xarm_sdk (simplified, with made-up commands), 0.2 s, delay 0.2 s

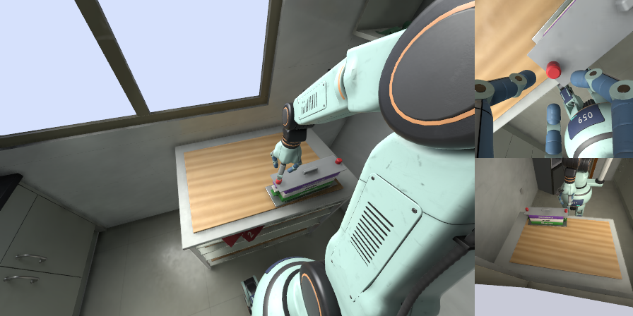R 348 -102 1036, -1 -2 -100, -96 -28 2, 45, tips 0 -31 146, 26 15 146, -26 15 147. Base. Camera 44 185 1552, 62 -21 -76, -32 -95 0
arm.set_servo_cartesian([347.7, -102.1, 1035.9, 179.0, -1.2, -73.6])
arm.set_gripper_position(269)
arm.move_thumb(0.0, -31.2, 146.2)
arm.move_index(26.1, 14.8, 146.1)
arm.move_middle(-26.2, 14.9, 146.6)
base.move(0.0, 0.0, 0.0)

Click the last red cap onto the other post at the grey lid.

arm.set_servo_cartesian([347.7, -102.0, 1062.3, 179.9, -0.1, -73.7])
arm.set_gripper_position(296)
arm.move_thumb(0.0, -33.5, 146.2)
arm.move_index(27.8, 15.7, 146.0)
arm.move_middle(-28.0, 15.8, 146.5)
base.move(-0.1, -0.1, 0.0)
